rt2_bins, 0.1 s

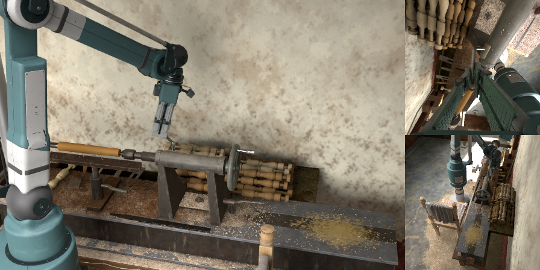R 494 369 302, -25 1 -97, -12 -99 2, 12. Camera 246 -1465 1274, 19 86 -48, 97 -23 -1

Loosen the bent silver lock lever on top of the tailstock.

0 131 126 130 131 129 135 255
